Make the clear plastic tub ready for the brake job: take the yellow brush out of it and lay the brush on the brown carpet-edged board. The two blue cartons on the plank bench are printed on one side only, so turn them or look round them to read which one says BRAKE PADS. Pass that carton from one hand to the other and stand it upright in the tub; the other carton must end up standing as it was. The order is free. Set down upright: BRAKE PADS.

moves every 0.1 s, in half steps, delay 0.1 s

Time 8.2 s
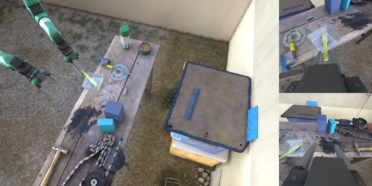C560 R396727385575559470463500407063e295693430 L411758438550574456434500425027e342693510

hold
L500502500500500500495
hold
L500500500500500500495
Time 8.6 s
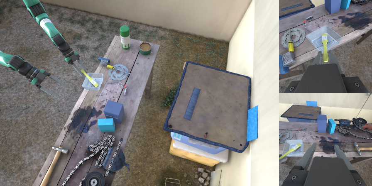C560 R396727385575559470463500407063e295693430 L412759437550574456434500425025e344692509

L500500500500500500495
hold
L500500500500500500495
hold
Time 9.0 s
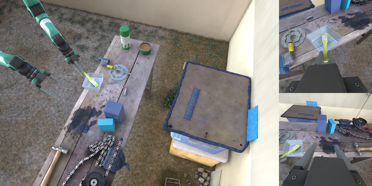C560 R396727385575559470463500407063e295693430 L412759437550574456434500425016e344692509

L500500500500500500495
L500500500500500500504
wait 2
L499482502497500497500
L499462504494500494500
L498434506491500489500
L501418511488498486500
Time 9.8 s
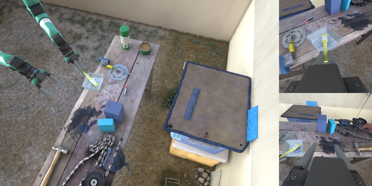C560 R396727385575559470463500407063e295693430 L411757437551573455434500425016e343693510

L517416533486490483500
L536426559486480483500
L558442589488470484500
R500500500500502500500 L569456603490464486500
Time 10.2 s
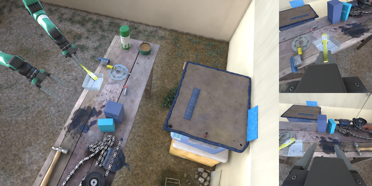C560 R396727385575559470463500407063e295693430 L413745441558566452437500423016e338694516

L565470595493466489500
L552480577496472492500
L531488547497482495500
hold
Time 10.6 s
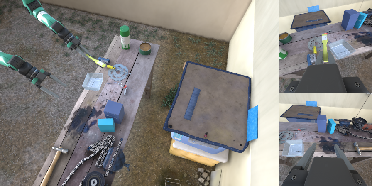C560 R396727385575559470462500407063e295693430 L423739456570560461451499413016e334694520

hold
hold
L500500500501500498500
hold
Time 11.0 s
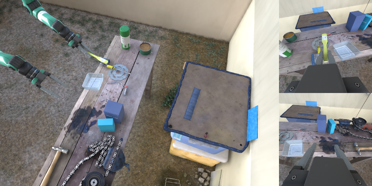C560 R396727385575559470462500407063e295693430 L425738459572559463455500411016e334694521

L500500500
hold
B501500500
B505500500
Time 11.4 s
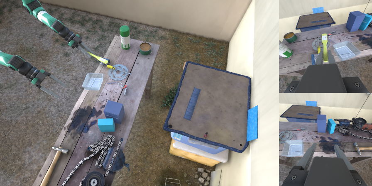C560 R396727385575559470462500407063e295693430 L425738459572559463455500411016e334694521

B512499500
B519498500
B525497500
B531497500
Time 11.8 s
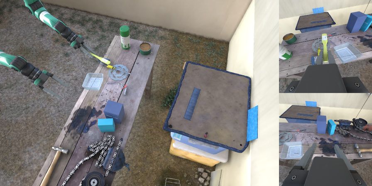C560 R401727383575559470462500407063e298693429 L429738457572558463455500411016e338694519

B537497500
B543497501
B549496501
B554495501
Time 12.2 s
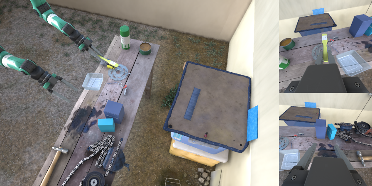C560 R415727377575559470462500407063e312693423 L444738452572559463455500411016e351694514

B558494500
B562494500
B566494500
B570494501
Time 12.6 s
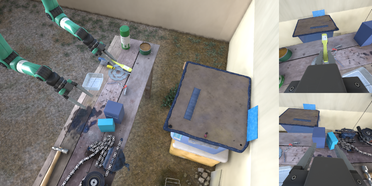C560 R437727368575559470463500407063e333693414 L466738442572559464455500411016e372694505

B573494501
B575493500
B577493500
B578493500
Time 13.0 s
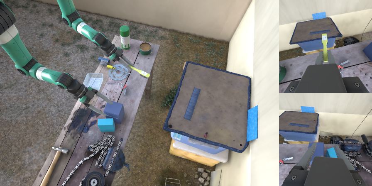C560 R465727357575559470463500407063e360693403 L493738431572558464455500411016e399694494

B579493501
B580493501
B580493501
B579493500
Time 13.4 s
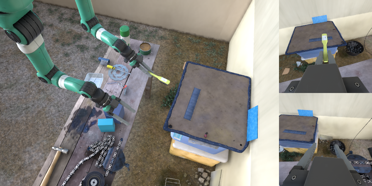C560 R495727345575559470463500407063e389693391 L523738419573559464455500411016e428694482

B577493500
B575493501
B573494501
L500500500 B570494501
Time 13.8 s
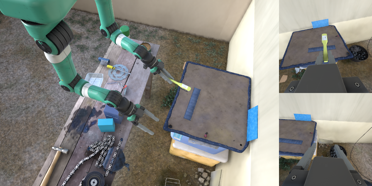C560 R524727333575559470463500407063e418693379 L552738408573558464455500411016e457694470

B566494500
B562494500
B558495500
B554495500
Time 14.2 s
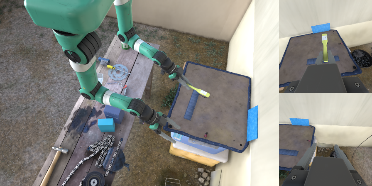C560 R548727323575559470463500407063e444693369 L576738398573559464455500410016e482694460

B549496501
B544496501
B538497500
B531497500
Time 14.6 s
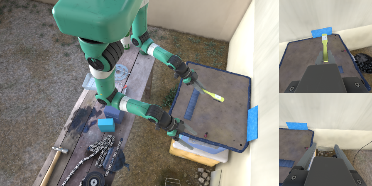C560 R566727316575559470463500407063e463693362 L594738391573559464456500410016e501694453

B525498500
B519498500
B513499500
hold
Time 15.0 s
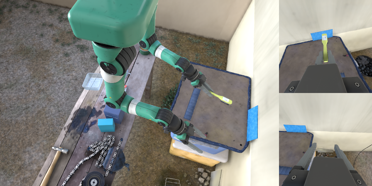C560 R575727313575559470463500407063e473693358 L604738387573558464456500410016e511694448

hold
hold
hold
hold
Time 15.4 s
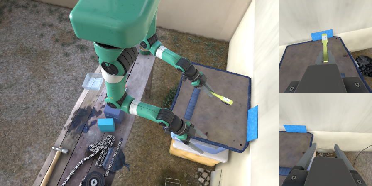C560 R576727313575559470463500407063e474693357 L604738387573559464456500410016e512694448

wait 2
R500502500 L500502500
R500514500e500514500 L500514500e500514500
R500530500e500530500 L500530500e500530500
R500550500e500546500 L500550500e500546500
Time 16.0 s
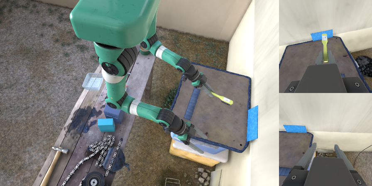C560 R576727313575559470463500407063e474694357 L604739387573559464456500410016e512694448

R500564500e500554500 L500564500e501554498
R500566500e500556500 L500566500e501556498
R500562500e500556500 L500564500e500556500
R500558500e500556500 L500558500e500556500
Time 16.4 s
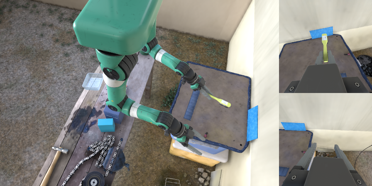C560 R576736313575559470463500407063e474701357 L604748387573559464456500410016e513702448

R500556500e500556500 L500554500e500556500
R500548500e500556500 L500546500e499556502
R500532500e500546500 L500530500e497546501
hold
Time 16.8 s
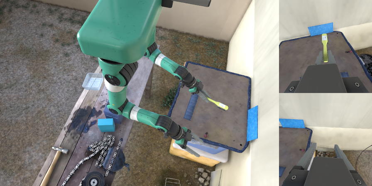C560 R576745313575559470463500407063e474710357 L604756387573559464456500410016e513711448

hold
L500502500
hold
hold
hold
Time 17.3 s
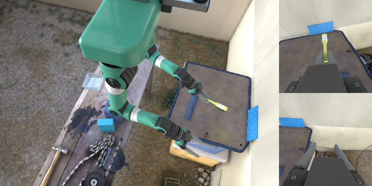C560 R576747313575559470463500407063e474713357 L604758387573559464456500410016e512714448

R500500500 L507512511500496500500
L516524522500492500500
L531548543500484500500
L541568557500478500500
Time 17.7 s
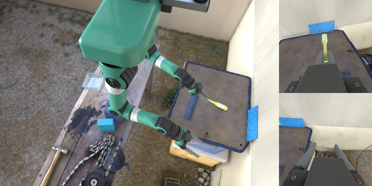C560 R576747313575559470463500407063e474713357 L605760389573559466458500409016e513714448

L544590562500476500500
L537602556500480500500
L524600537500486500500
L511590520
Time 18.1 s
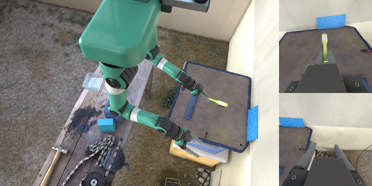C560 R576747313575559470463500407063e474713357 L612774398577558474468500405016e516714445

L503568505
L498548499
L499532497
L498524499
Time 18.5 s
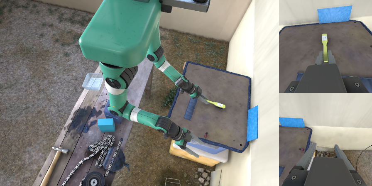C560 R576747313575559470463500407063e474713357 L613784399578558476471500404016e522713442

L500518500
L498518499
L500514500501500503500
L500512500
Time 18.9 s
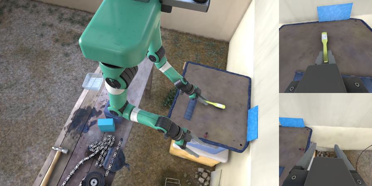C560 R576747313575559470463500407063e474713357 L612787399578558476470500404016e524713440

L500510500
L500510500
hold
hold
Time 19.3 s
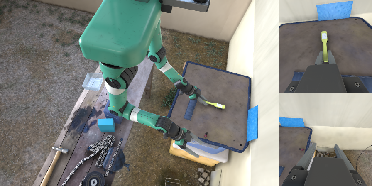C560 R576747313575559470463500407063e474713357 L613788399577559476470500405016e525712439

hold
L500502500
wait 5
L500502500
hold
hold
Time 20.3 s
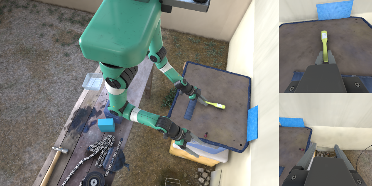C560 R576747313575559470463500407063e474713357 L613789399577559476470500404016e526712439

hold
L500502500500500500522
hold
hold
hold
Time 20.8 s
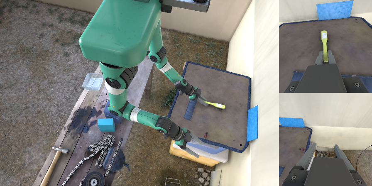C560 R576747313575559470463500407063e474713357 L612789399577559476470500404023e526712439

hold
hold
hold
L499496502
L497490501
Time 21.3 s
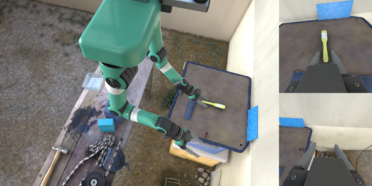C560 R576747313575559470463500407063e474713357 L612789399577559476470500405038e526712439

L495480503
L491470503
L486458504
L484448505500502500521
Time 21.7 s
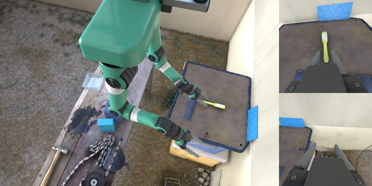C560 R576747313575559470463500407063e474713357 L612786400577559476471500404038e524713441

L483442507500506500500
L484444512500510500500
L487450515500514500500
L489458515500518500500
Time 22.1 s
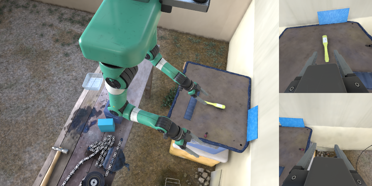C560 R576747313575559470463500407063e474713357 L609778401576559474468500405059e516714446

L492464519501522503500
L492468519501526503500
L494466519502528501500
L493464521502532501500
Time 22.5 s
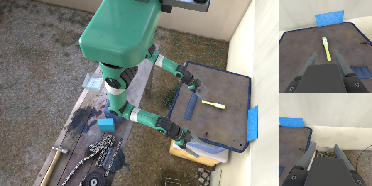C560 R576747313575559470463500407063e474713357 L608772404572561466457500410059e511714449

L493458523502536501500
L492456527500538500500
L491460522500536500500
L493468517500528500500
